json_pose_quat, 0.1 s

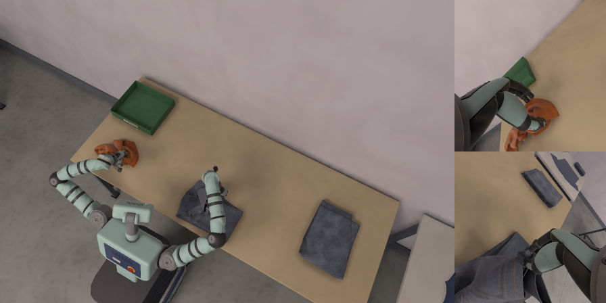R 543 -278 1064, 0 31 -95, 0 -95 -31, 0, tips 11 33 104, 18 43 105, 3 46 105. L 462 313 1021, 0 -1 -100, -99 -16 0, 43, tips 13 -12 105, 18 -67 105, 3 -68 105. Base. Camera 47 -561 2741, 40 19 -90, 47 -88 2
{"right": {"position": [0.543, -0.278, 1.064], "rotation": [0.156, -0.988, 0.001, -0.002], "gripper": 0.000, "thumb": [0.011, 0.033, 0.104], "index": [0.018, 0.043, 0.105], "middle": [0.003, 0.046, 0.105]}, "left": {"position": [0.462, 0.313, 1.021], "rotation": [0.002, 0.763, -0.646, 0.004], "gripper": 0.043, "thumb": [0.013, -0.012, 0.105], "index": [0.018, -0.067, 0.105], "middle": [0.003, -0.068, 0.105]}, "base": [0.000, 0.000, 0.000]}

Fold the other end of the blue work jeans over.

{"right": {"position": [0.543, -0.278, 1.065], "thumb": [0.017, 0.062, 0.089], "index": [0.016, 0.025, 0.095], "middle": [0.004, 0.037, 0.100]}, "left": {"gripper": 0.044, "index": [0.017, -0.067, 0.105], "middle": [0.003, -0.067, 0.105]}}
